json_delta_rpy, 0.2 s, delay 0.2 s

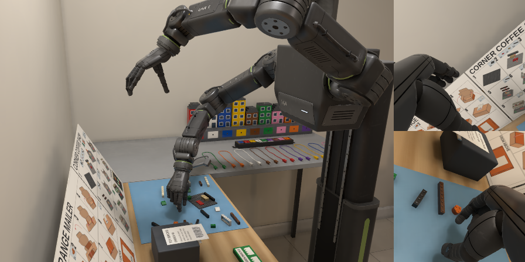R 455 -101 841, -3 2 -100, 56 83 0, 19, tips 13 17 105, 13 61 105, 6 37 62, -9 34 55, -18 33 50. L 568 -22 1250, 0 0 -100, -100 0 0, 81, tips 13 10 103, 18 -89 104, 3 -90 105, -11 -90 102, -24 -88 86. Base. Camera 697 898 1412, -27 -92 -29, -96 27 1

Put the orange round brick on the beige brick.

{"right": {"position": {"x": 8.5, "y": 11.8, "z": -6.4}, "rotation": {"roll": -0.3, "pitch": -0.6, "yaw": 4.0}}, "left": {"position": {"x": 0.3, "y": 0.5, "z": -0.1}}}
